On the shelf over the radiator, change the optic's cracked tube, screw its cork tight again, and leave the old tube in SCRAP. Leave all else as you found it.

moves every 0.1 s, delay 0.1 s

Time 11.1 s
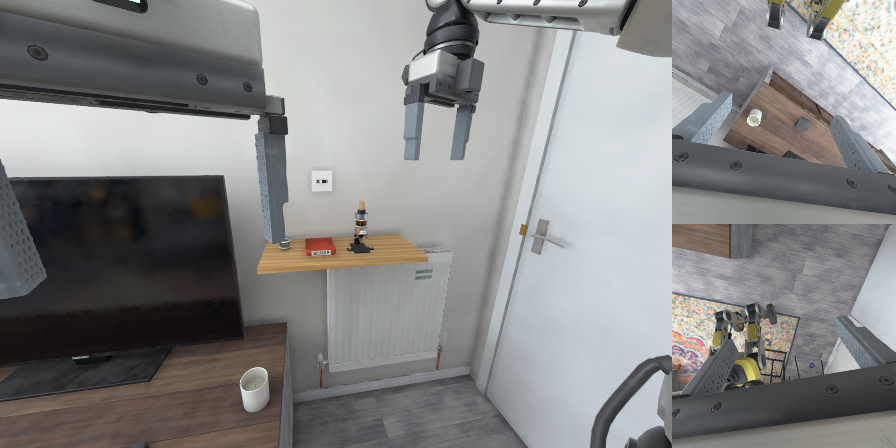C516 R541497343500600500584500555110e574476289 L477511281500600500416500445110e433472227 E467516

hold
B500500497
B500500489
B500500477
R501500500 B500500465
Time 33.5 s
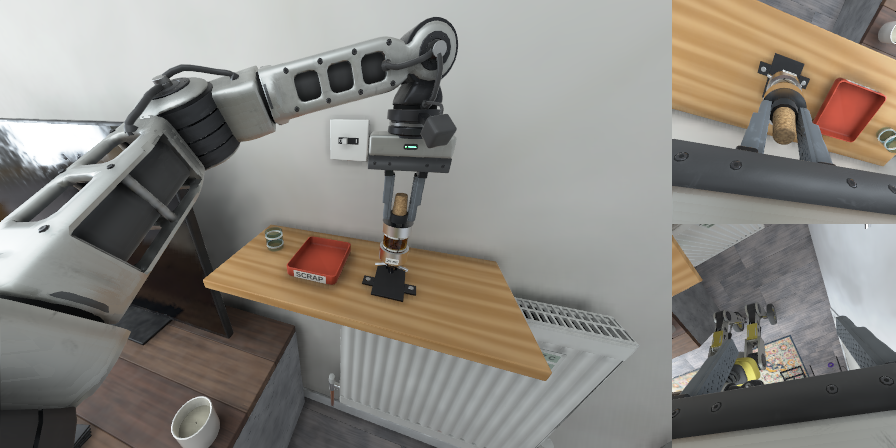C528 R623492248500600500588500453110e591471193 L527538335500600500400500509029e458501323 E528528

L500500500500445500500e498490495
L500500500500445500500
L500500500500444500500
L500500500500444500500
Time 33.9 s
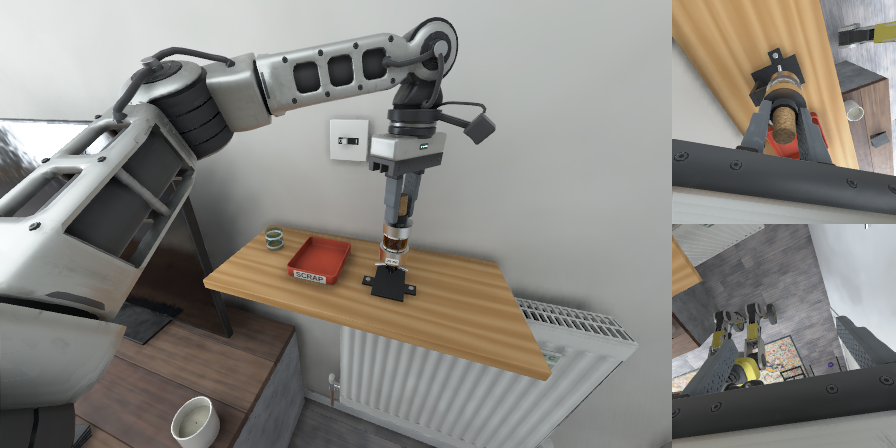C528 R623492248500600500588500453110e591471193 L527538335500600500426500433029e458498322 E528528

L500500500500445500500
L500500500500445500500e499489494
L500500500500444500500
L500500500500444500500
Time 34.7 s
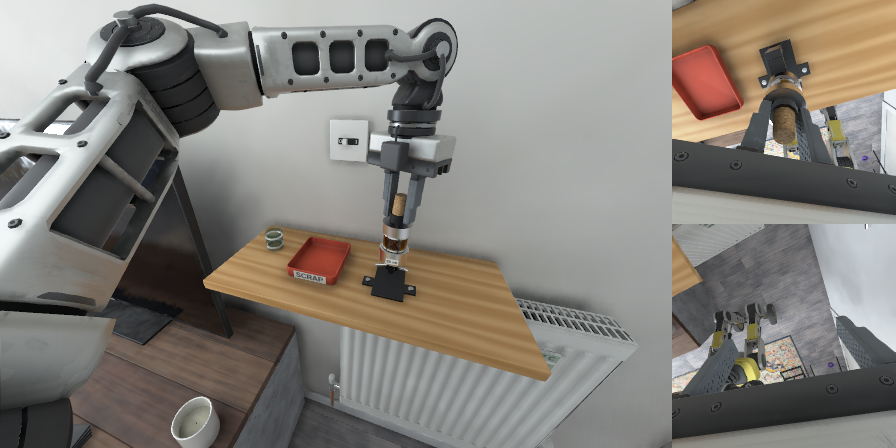C528 R623492248500600500588500453110e591471193 L527538335500600500574500433029e458490317 E528528

L500500500500445500500
L500500500500445500500
L500499500500444500500e503487489
L500499500500444500500
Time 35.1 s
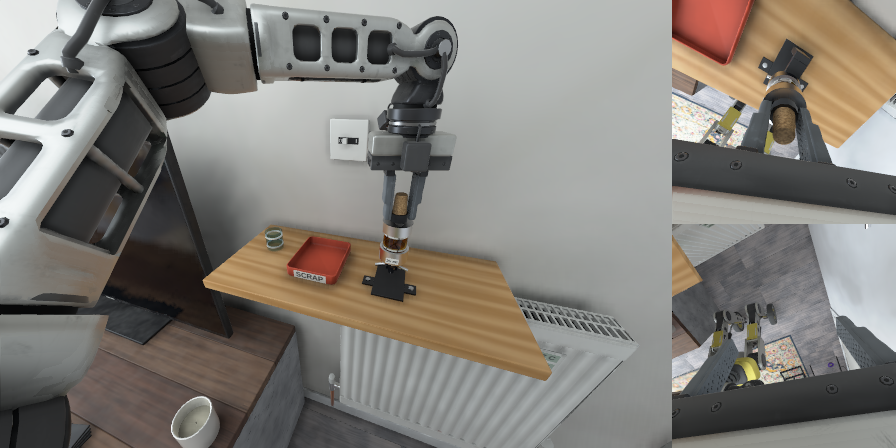C528 R623492248500600500588500453110e591471193 L527538335500600500600500509029e458486313 E528528

L500499500500445500500e503491492
L500499500500446500500e502495496
L500499500500454500500
L500500500500465500500
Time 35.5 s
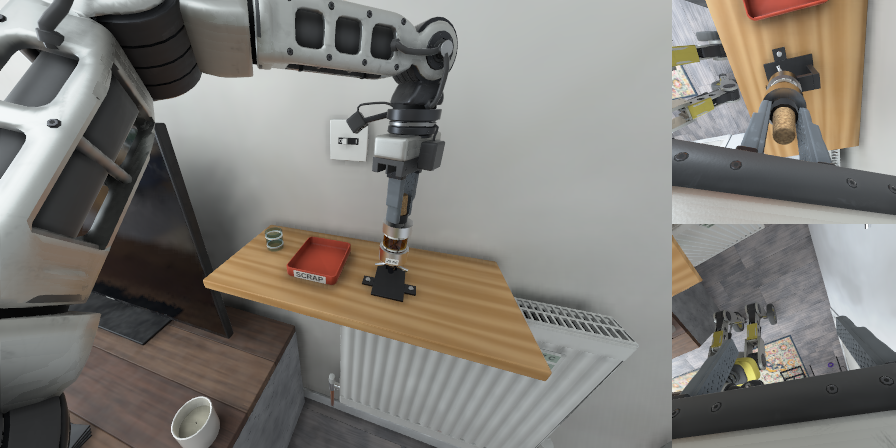C528 R623492248500600500588500453110e591471193 L527538335500600500560500580029e459482310 E528528

L500500500500480500500
L500500500500493500500
hold
hold
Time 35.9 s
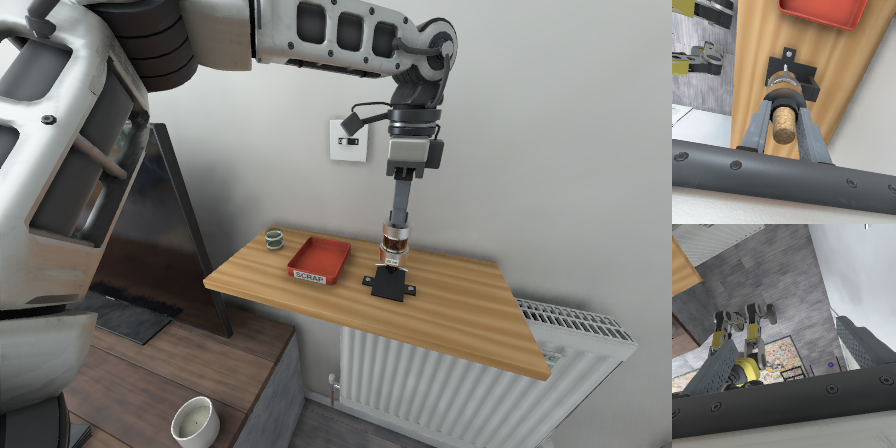C528 R623492248500600500588500453110e591471193 L527538335500600500531500595029e460480308 E528528

L500500500500519500510
L500500500500539500500
L499500501500549500500
L500500500500552500500
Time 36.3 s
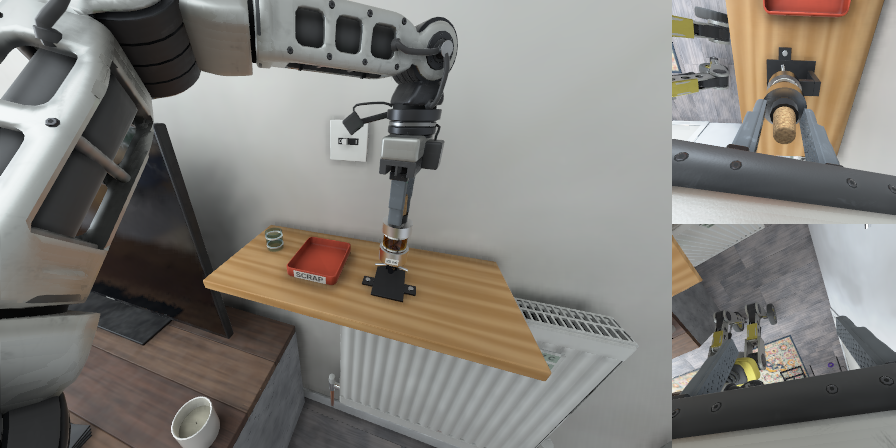C528 R623492248500600500588500453110e591471193 L527538335500600500556500583039e459482310 E528528

L500500500500554500500
L500500500500555500500
L500500500500554500500e499508506
L500500500500554500500
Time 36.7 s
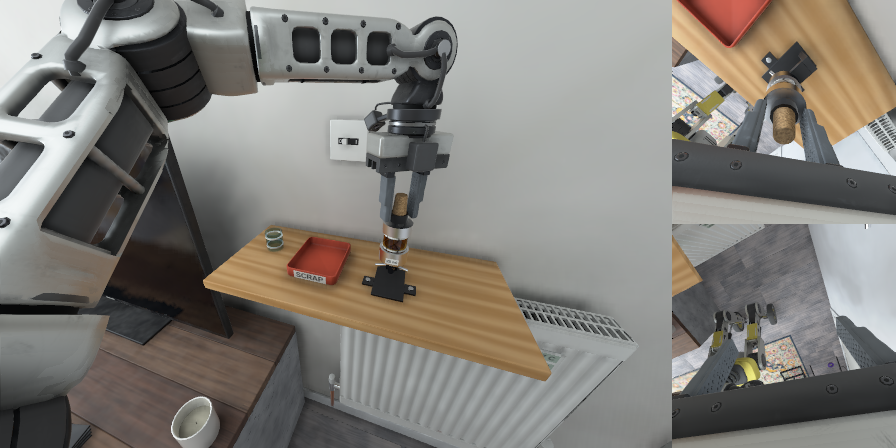C528 R623492248500600500588500453110e591471193 L527538335500600500598500517039e458488315 E528528

L500500500501554500500
L500500500500554500500
L500501500500555500500
L500500500500555500500
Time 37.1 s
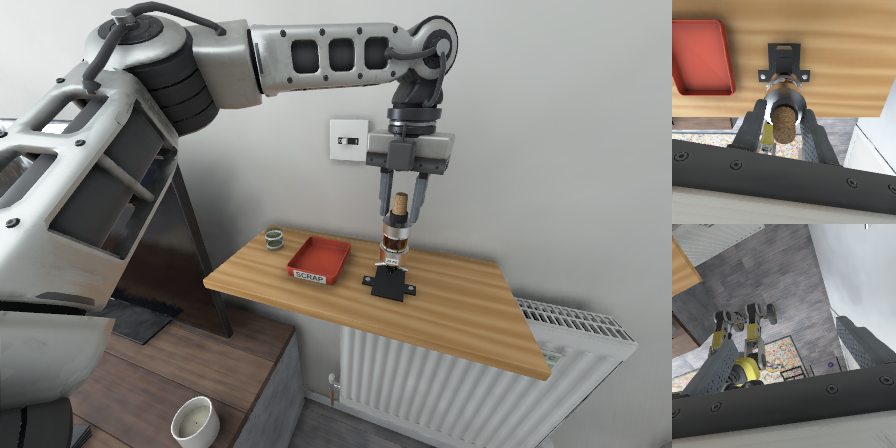C528 R623492248500600500588500453110e591471193 L527538335500600500580500440039e458491318 E528528

L500500500500554500500e500507504
L500500500500554500500
L500500500500554500500
L500500500500554500500
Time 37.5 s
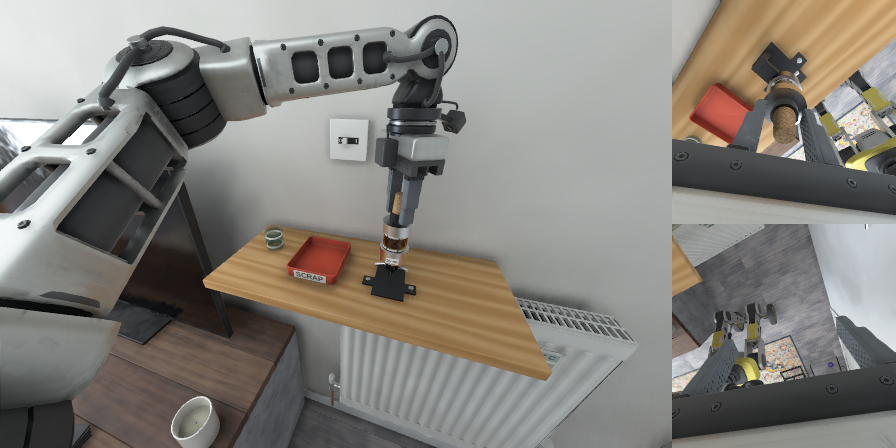C528 R623492248500600500588500453110e591471193 L527538335500600500511500401039e457495320 E528528

L500500500500554500500
L500500500500555500500e501506504
L500500500500555501500
L500500499500554500500
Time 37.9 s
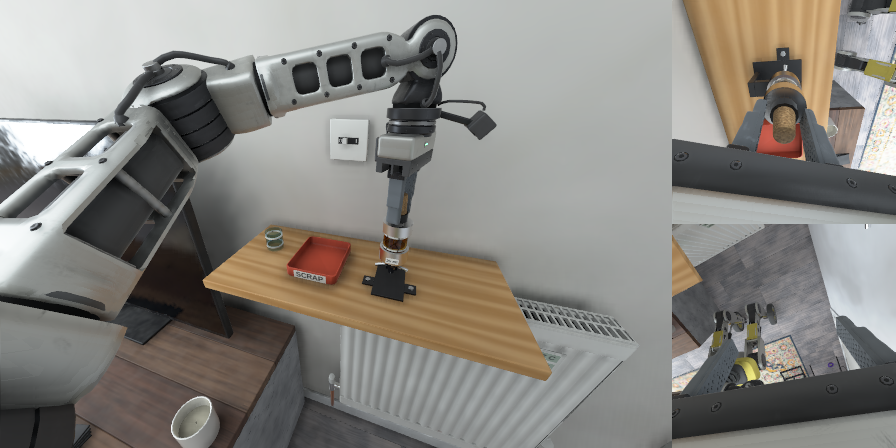C528 R623492248500600500588500453110e591471193 L527538335500600500435500424039e458499322 E528528

L501501500500554500500
L500500500500554500500
L500500500500554500500e501503501
L500500500500554500500e499496498
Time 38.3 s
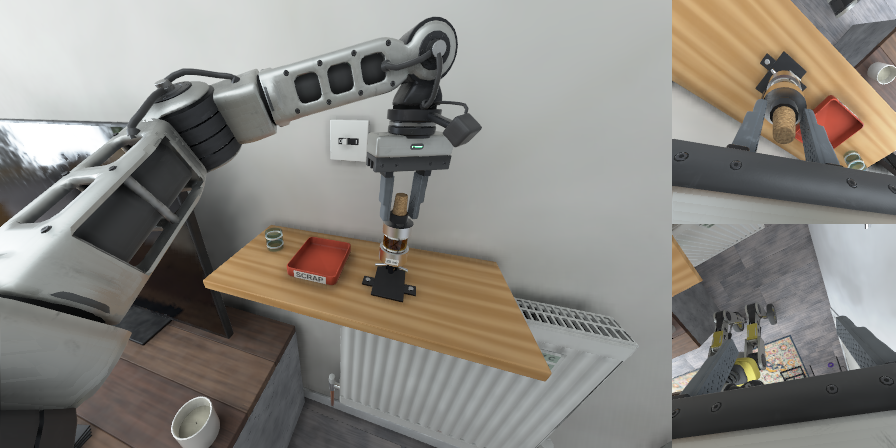C528 R623492248500600500588500453110e591471193 L527538335500600500400500495039e459503324 E528528

L500500500500551500500
L500500500500542500461
L500500500500508500500
L500500500500473500500e499493497
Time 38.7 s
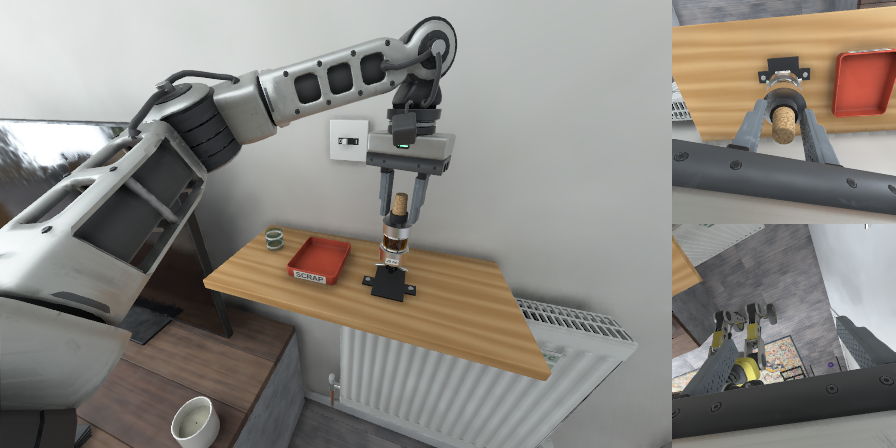C528 R623492248500600500588500453110e591471193 L527538335500600500422500563037e458503324 E528528

L500499500500454500500
L500499500500448500500
L500499500500446500500
L500499500500446500500
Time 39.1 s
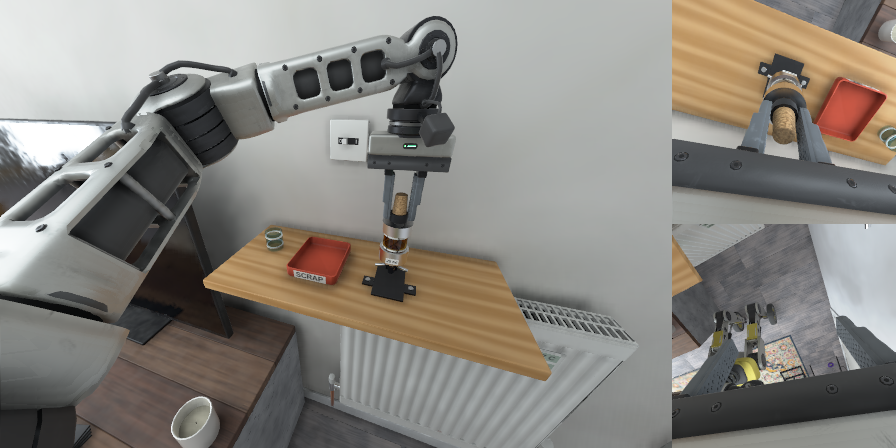C528 R623492248500600500588500453110e591471193 L527538335500600500401500512028e458501323 E528528

L500499500500446500500e499490495
L500499500500446500500
L500499500500446500500
L500498500500446500500
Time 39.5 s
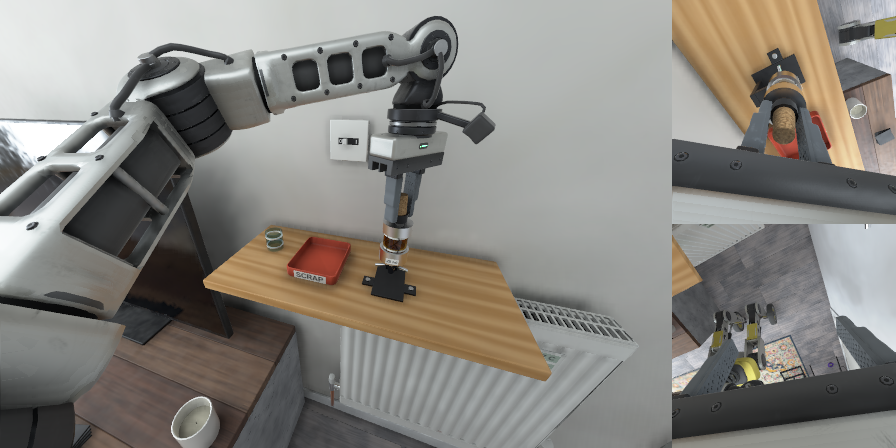C528 R623492248500600500588500453110e591471193 L527538335500600500423500436028e458497321 E528528

L500498500500446500500e500489493
L500498500500446500500
L500498500500446500500
L500498500500446500500
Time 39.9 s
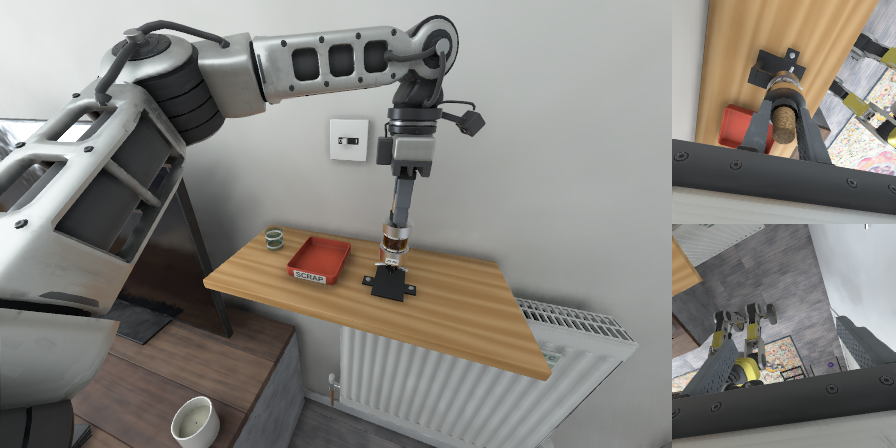C528 R623492248500600500588500453110e591471193 L527538335500600500493500400028e458493319 E528528

L500498500500446500500e501488492
L500497500500446500500
L500497500500446500500
L500497500500446500500
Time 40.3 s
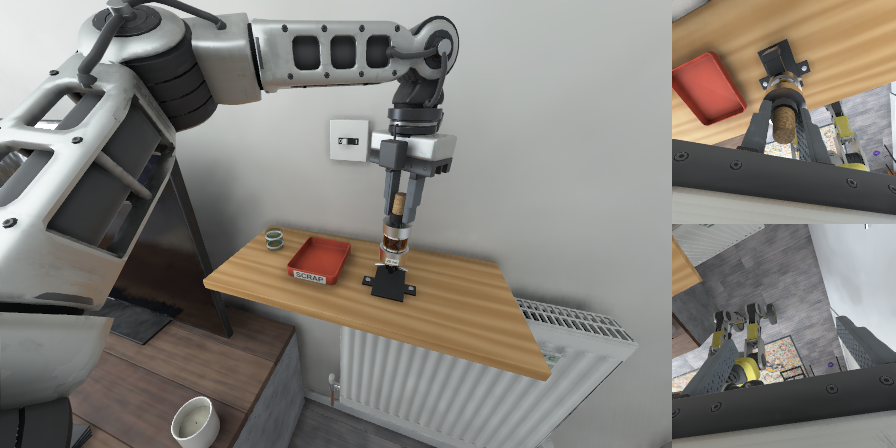C528 R623492248500600500588500453110e591471193 L527538335500600500568500426028e458489316 E528528

L500497500500446500500e502488489
L500497500500446500500
L500497500500446500500
L500496500501446500500
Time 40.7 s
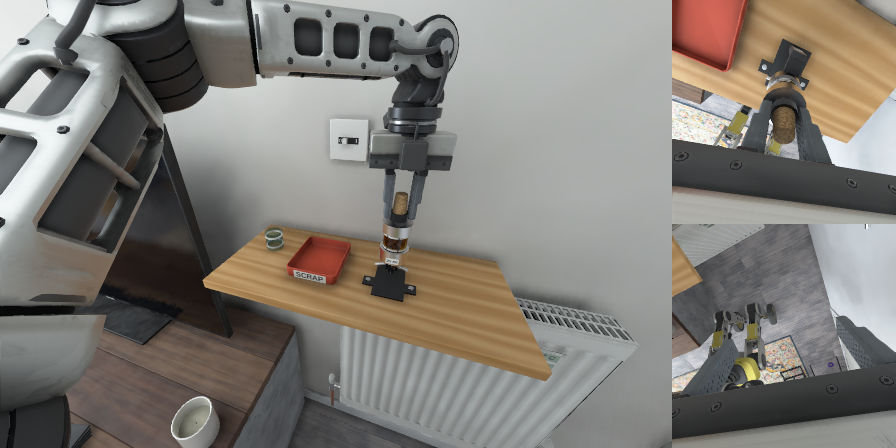C528 R623492248500600500588500453110e591471193 L527538335500600500600500498028e459484312 E528528

L500496500501446500500e501494494
L500496500501446500500e500498499
L499499500500446500500e501498499
L500501500499448500500
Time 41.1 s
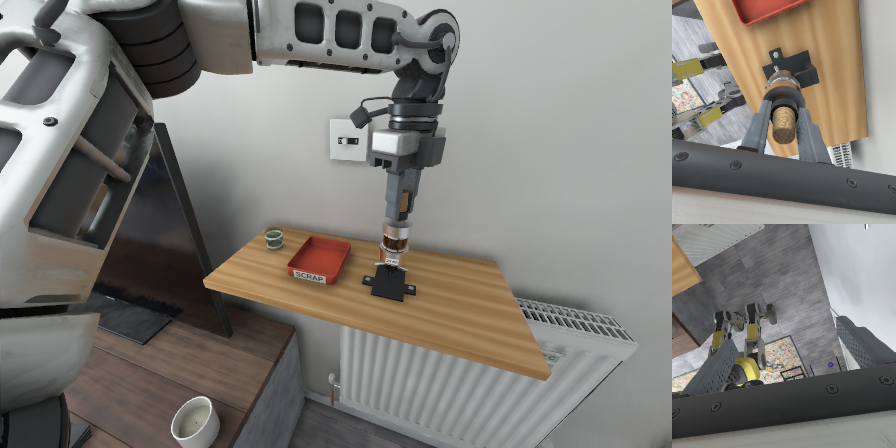C528 R623492248500600500588500453110e591471193 L527537335500600501570499571028e459482310 E528528

L500500500499455500500
L500500500500465500500
L500500500500481500500
L500501500500494500500
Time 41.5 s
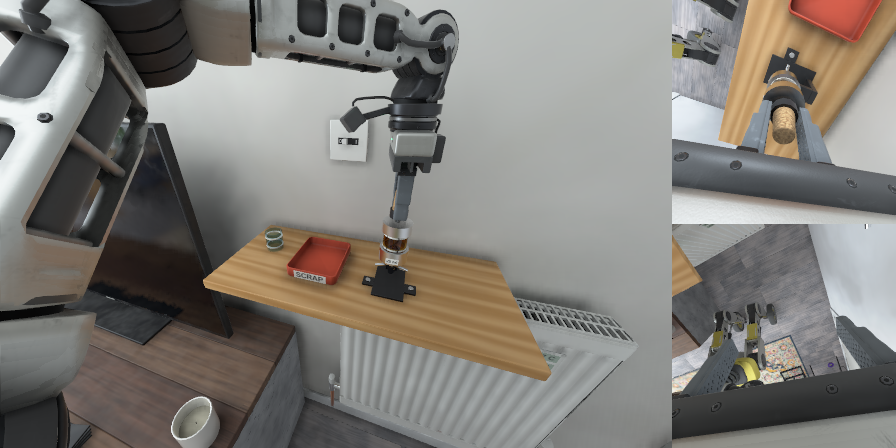C528 R623492248500600500588500453110e591471193 L527537335500600500510500599028e461479307 E528528

hold
hold
L499492499500501500500
L497486499500503500500
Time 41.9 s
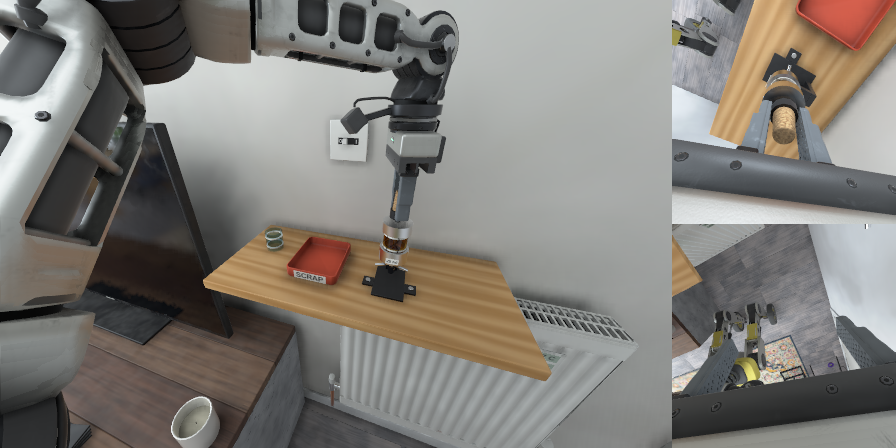C528 R623492248500600500588500453110e591471193 L527537335500600500505500600028e461479307 E528528

L492485497500510500500
L486489495500518500500
L483494494500522500500
L482498493500523501500
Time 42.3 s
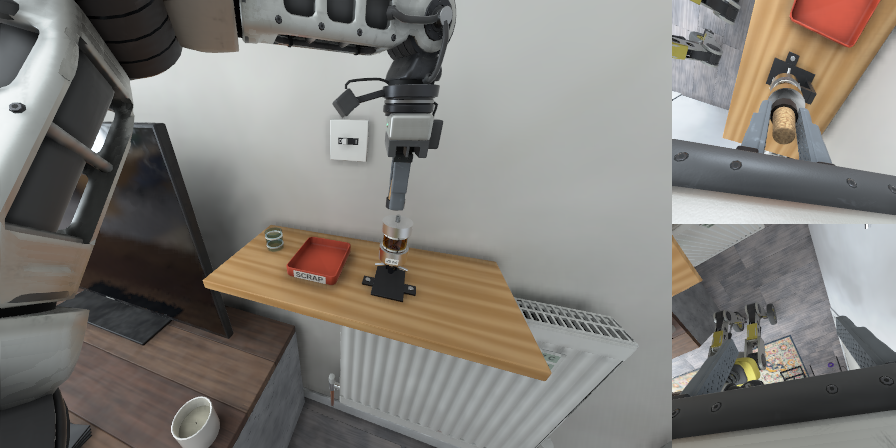C528 R623492248500600500588500453110e591471193 L524531334500600500520500598028e457478306 E528528

L482501493500523501500
L482504493500524500500
L481509494500524500500
L481513494499524500500
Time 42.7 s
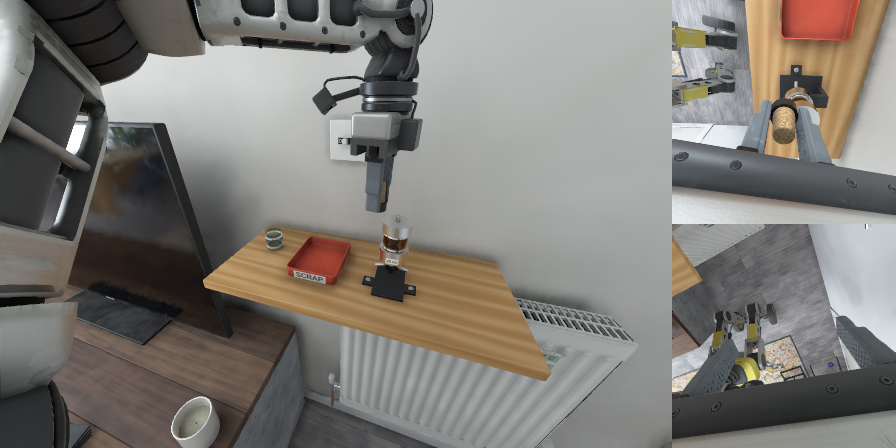C528 R623492248500600500588500453110e591471193 L516532331500600500553500585028e447480307 E528528

L482521493499523500500
L483529493500523500500
L484539494500521500500e482514507
L486547496500517500500
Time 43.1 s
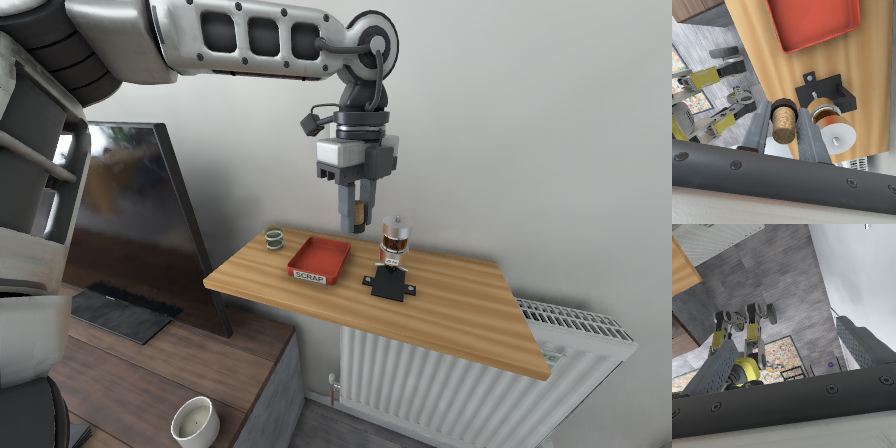C528 R623492248500600500588500453110e591471193 L508541328500600500579500561028e438485310 E528528

L490552497500512500500
L494552498500507500500e496525517
L497547499500504500500e500524516
L499540500e503518512
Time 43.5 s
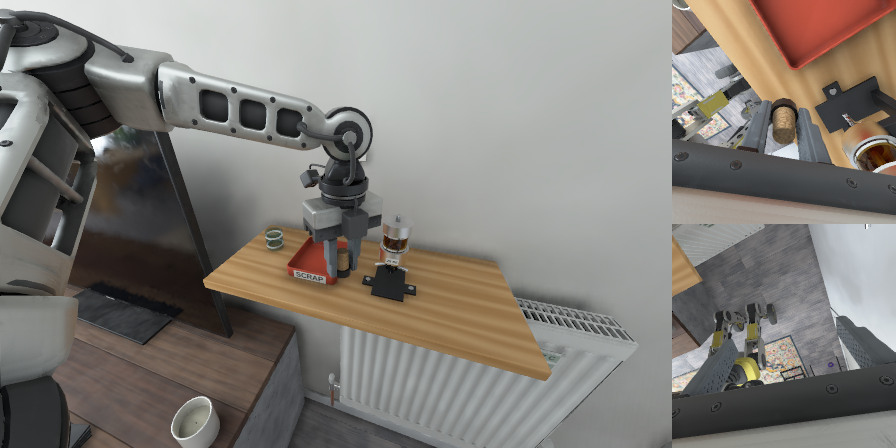C528 R623492248500600500588500453110e591471193 L503562326500600500590500544028e433493316 E528528

L500527500e503513508
L500515499e501510506
L500506500e500505503
Le500502501
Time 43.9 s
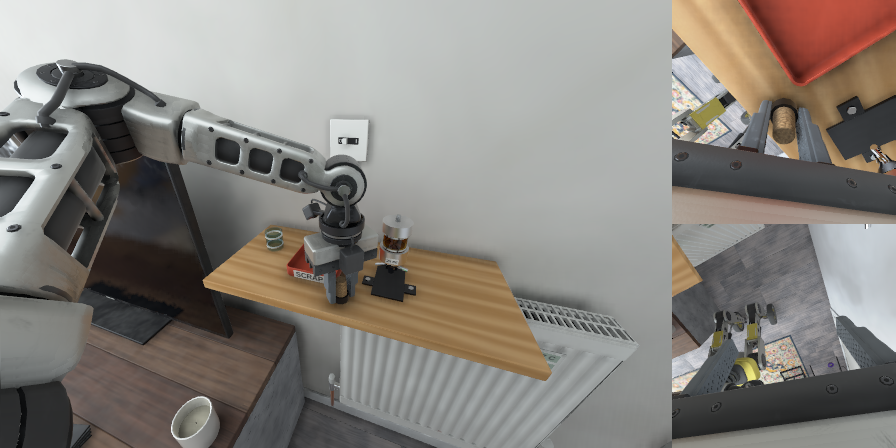C528 R623492248500600500588500453110e591471193 L503575326500600500590500543028e434500320 E528528

hold
hold
L500500500500500500522
hold
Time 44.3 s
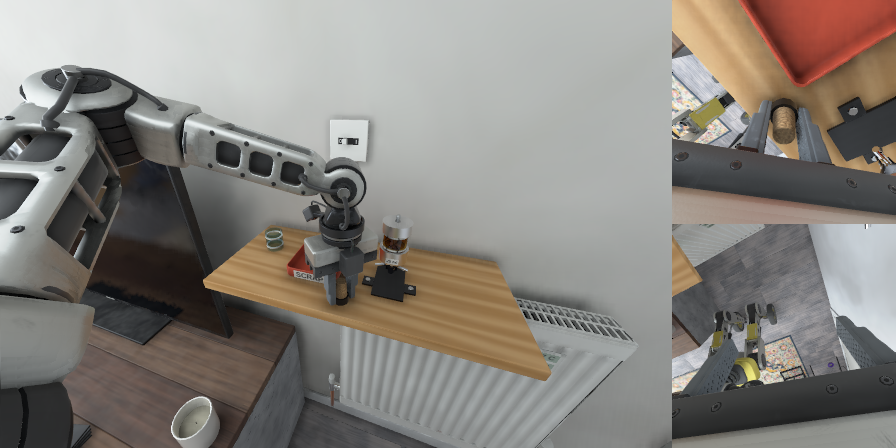C528 R623492248500600500588500453110e591471193 L503575326500600500590500543028e434500320 E528528

hold
hold
L500499500
L500492500
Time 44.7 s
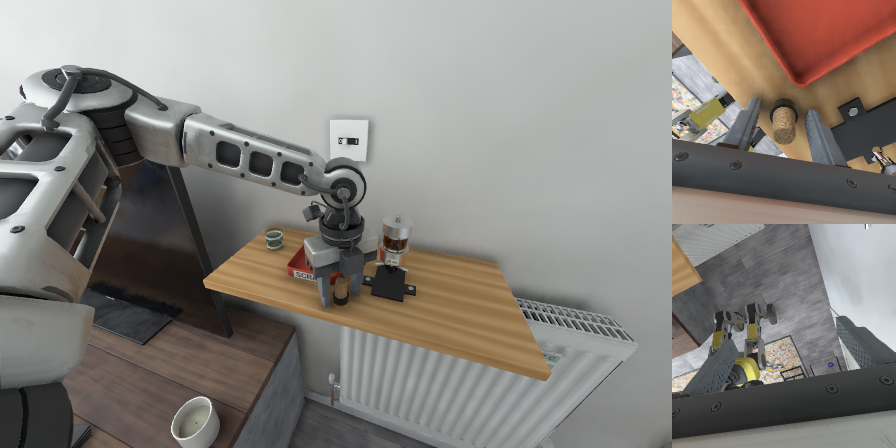C528 R623492248500600500588500453110e591471193 L503575326500600500590500543050e434500320 E528528

L500483500
L500469500
L500456500
L500450500
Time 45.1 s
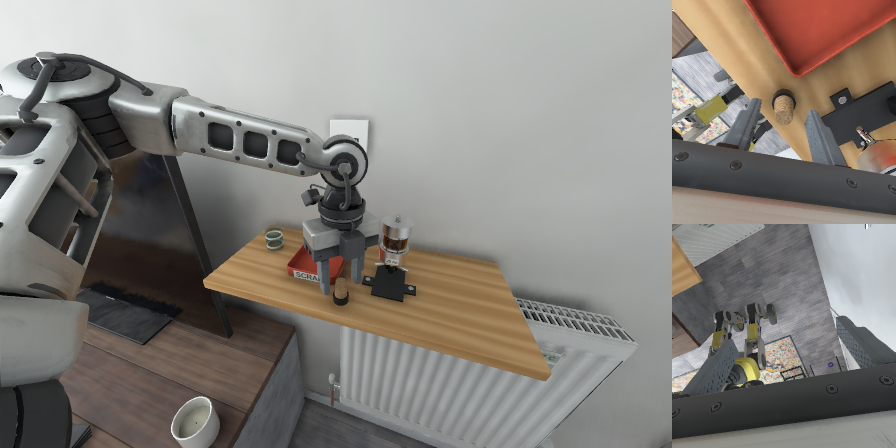C528 R623492248500600500588500453110e591471193 L503565326500600500590500543050e433498318 E528528

L502449501500499500500
L508451503500497501500e510481490
L515454505500494501520e519479491
L527463509500490500500e530482494
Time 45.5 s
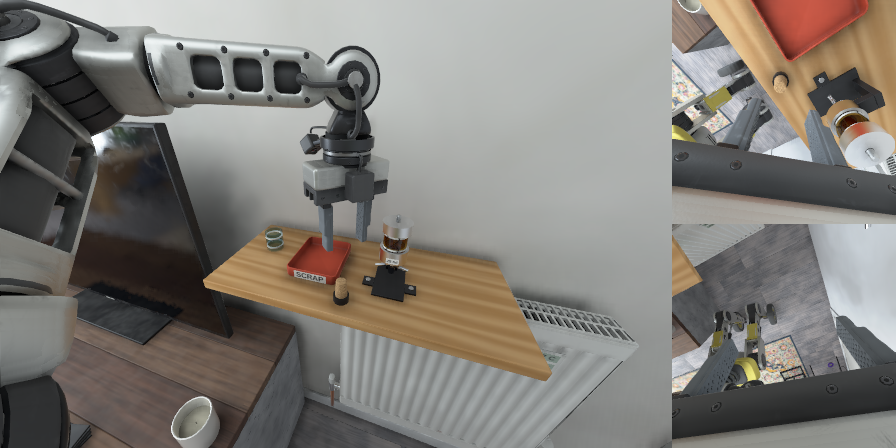C528 R623492248500600500588500453110e591471193 L505543327500600500589500546050e433491314 E528528

L536474513500486500500
L541488515500484500500
L540500515500485500500
L529512511500489500500
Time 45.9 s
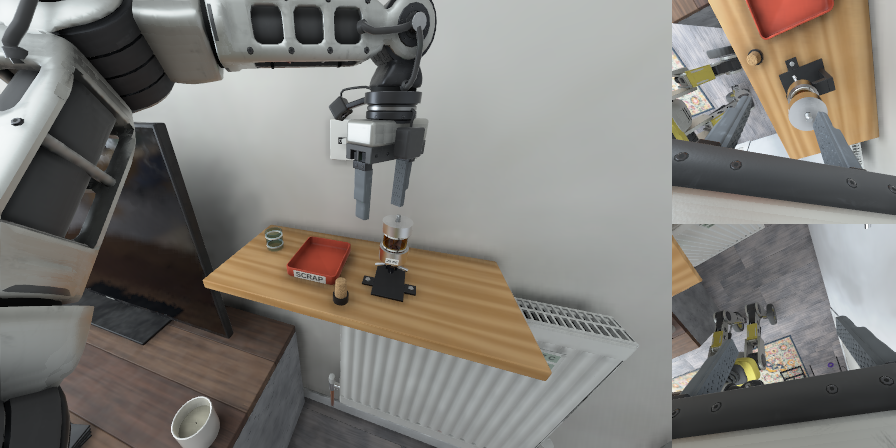C528 R623492248500600500588500453110e591471193 L521534333500600500577500563070e449485313 E528528

L516520506500494500500
L506521503501497499500
L501518501
L499511500
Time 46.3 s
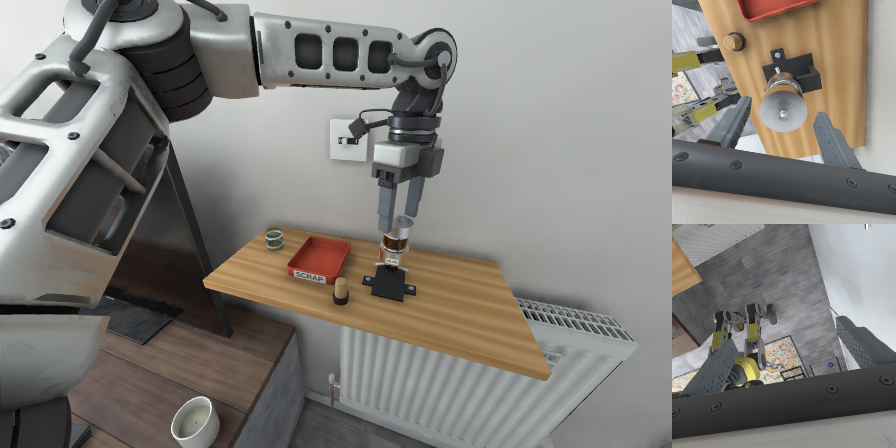C528 R623492248500600500588500453110e591471193 L527541335500600500571500570070e458487314 E528528

hold
hold
L500500500500500500460
L500500500500500500460
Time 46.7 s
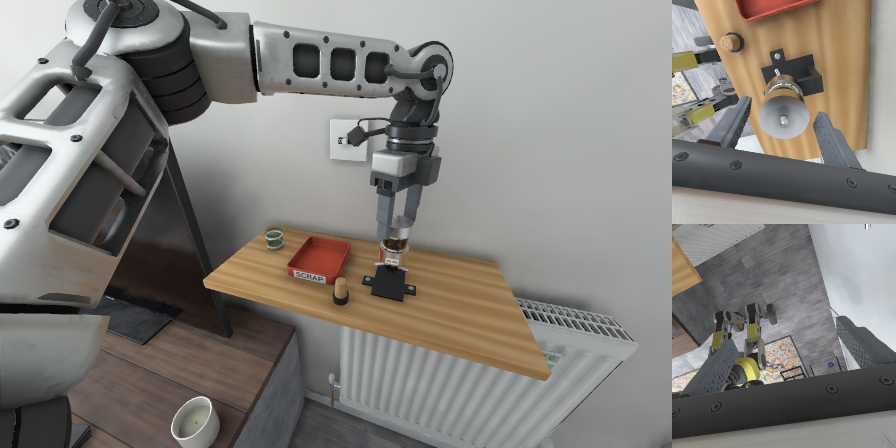C528 R623492248500600500588500453110e591471193 L527543335500600500572500570069e458488315 E528528

L500500500500500500460
L500500500500500500490
L500500500500500500490
L500500500500500500490
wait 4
L500492500
L501484500
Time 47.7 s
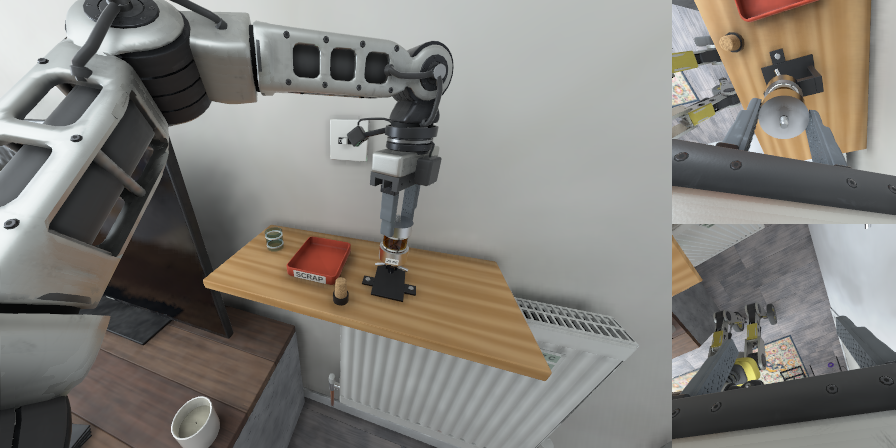C528 R623492248500600500588500453110e591471193 L527543335500600500571500570050e458488315 E528528

L502476499500501500500
L505473498500502500500
L516478496500505500500
L528489493500509500500
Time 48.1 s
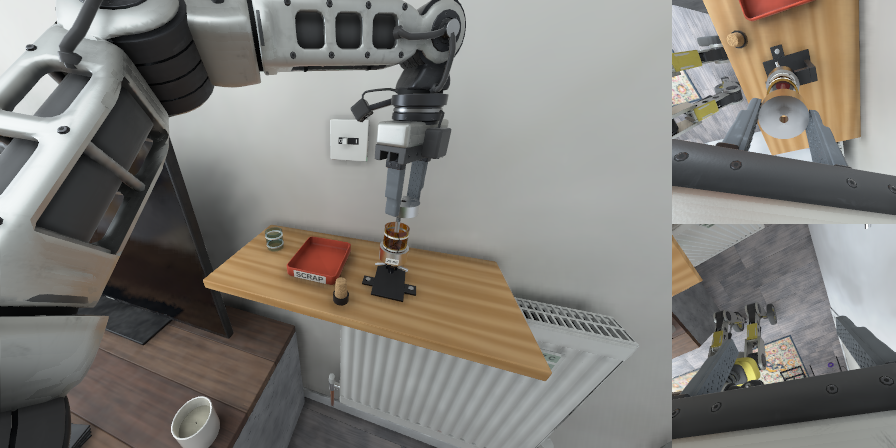C528 R623492248500600500588500453110e591471193 L529533335500600500573499568050e459485313 E528528

L538503490500512500500
L541515489500513500500
L537528490500512500500
L529538492500509500500
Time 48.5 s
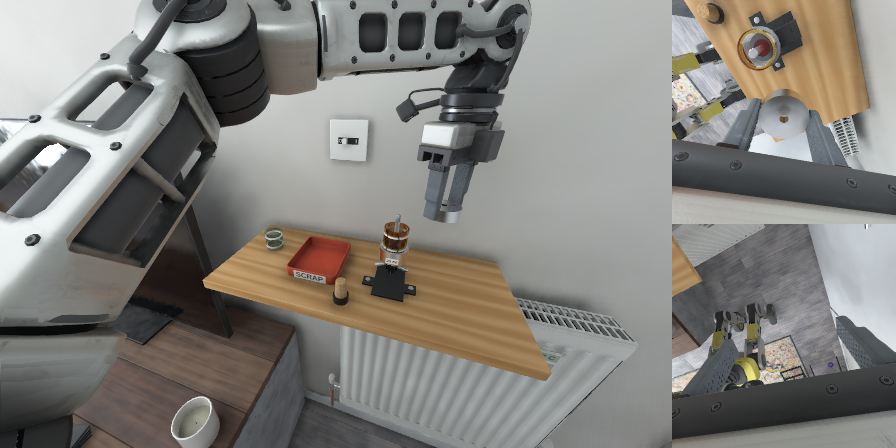C528 R623492248500600500588500453110e591471193 L545536330500600500584500554050e474488311 E528528

L520545495500506500500
L513548497500504499500e510515506
L508550498500503499500
L505549498
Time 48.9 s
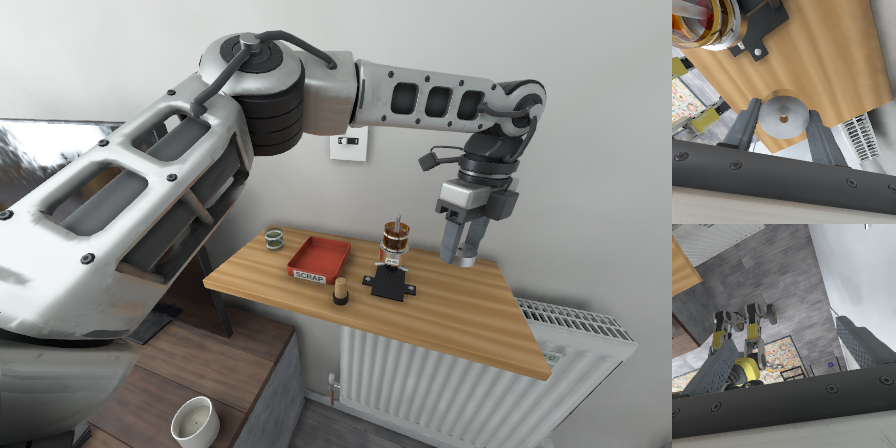C528 R623492248500600500588500453110e591471193 L553556328500600500588500547050e482495313 E528528

L503543499500501500500
L501535500
L500523500
L499513500
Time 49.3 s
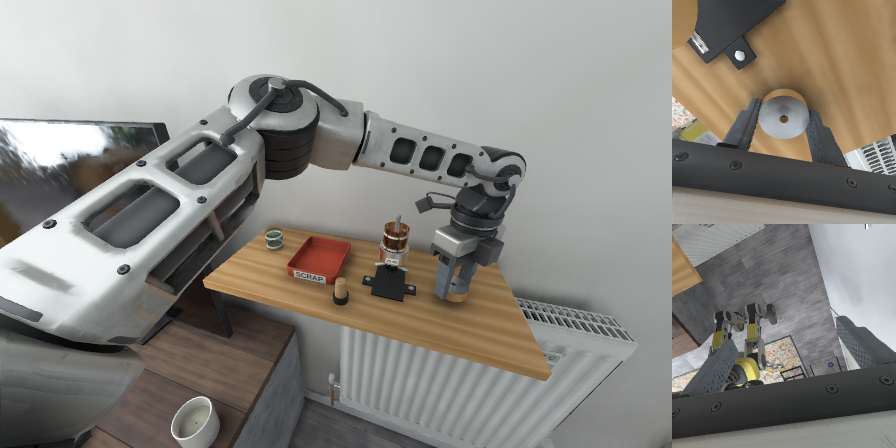C528 R623492248500600500588500453110e591471193 L554573328500600500589500545050e484502316 E528528

L499506500
hold
hold
L500501500500500500518
hold
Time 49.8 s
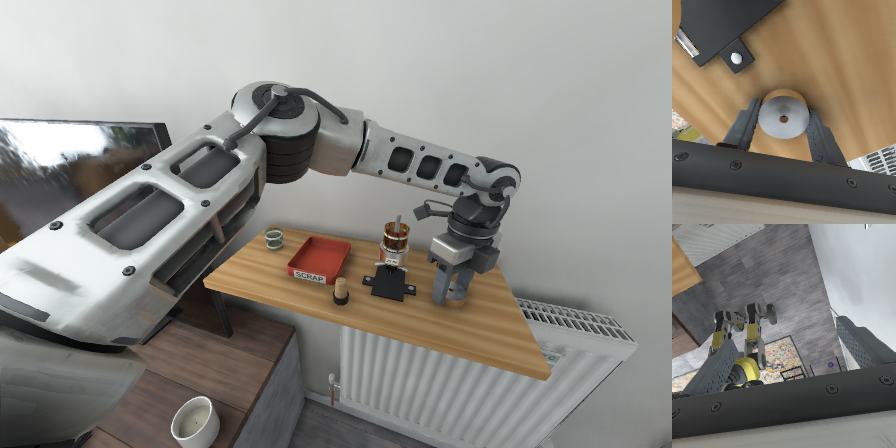C528 R623492248500600500588500453110e591471193 L554575328500600500589500545050e484504317 E528528

hold
hold
L500498500
L500491500
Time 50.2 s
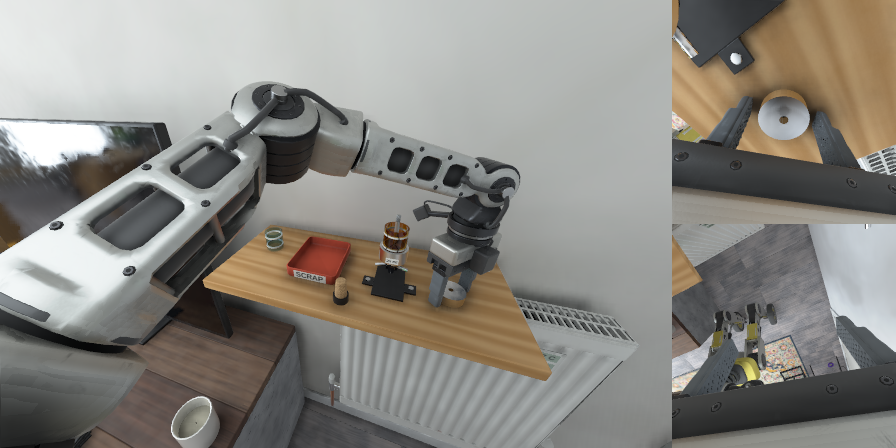C528 R623492248500600500588500453110e591471193 L554576328500600500589500545068e484504317 E528528

L500481500
L499467501
L498455501500499500500
L494449502500498500500
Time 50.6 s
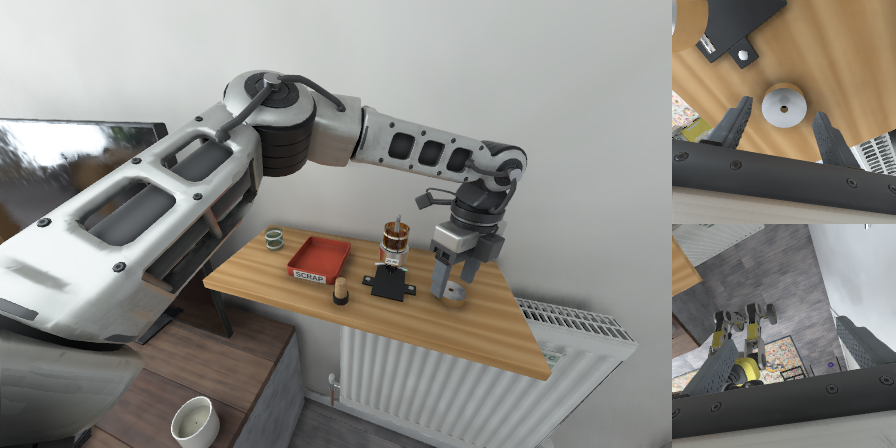C528 R623492248500600500588500453110e591471193 L554567328500600500589500545068e483501316 E528528

L489448503500496501494
L481451505500494501500
L474457506500492500500
L463468509500488500500
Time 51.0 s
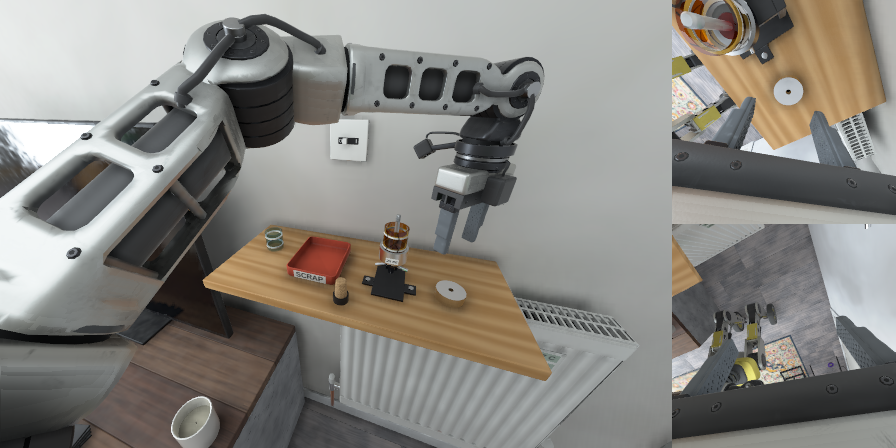C528 R623492248500600500588500453110e591471193 L549545329500600500586500550062e479492313 E528528

L456480511500486500500
L459495512500487500500
L468508509500490500500e470497503
L482523505500494501500e482502504
